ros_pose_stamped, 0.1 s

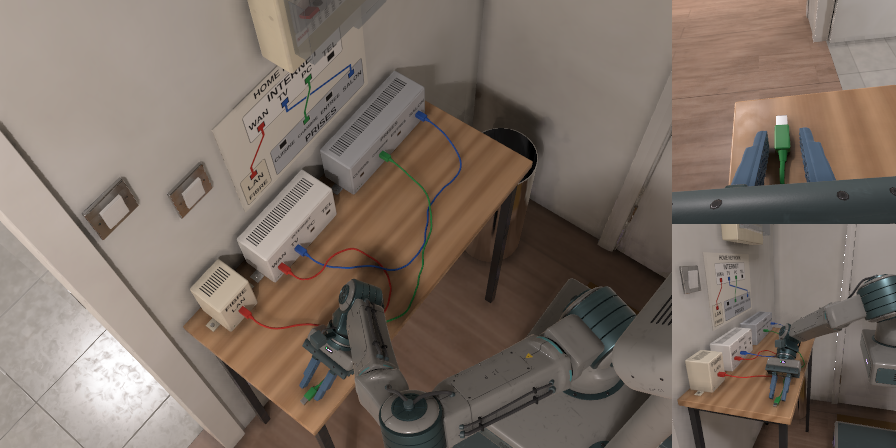R 460 367 18, 2 76 -65, 100 -3 0, 30. Base. Camera 4 608 1574, 37 -32 -87, -77 -63 -10
pose: {position: {x: 0.4595, y: 0.3671, z: 0.0180}, orientation: {x: -0.651, y: -0.634, z: -0.299, w: 0.290}}
gripper: {position: 0.0297}
base: {forward: 0.0000, left: 0.0000, turn_left: 0.000}

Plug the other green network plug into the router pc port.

pose: {position: {x: 0.4595, y: 0.3672, z: 0.0179}, orientation: {x: -0.651, y: -0.635, z: -0.299, w: 0.290}}
gripper: {position: 0.0000}
base: {forward: 0.0002, left: 0.0000, turn_left: 0.000}
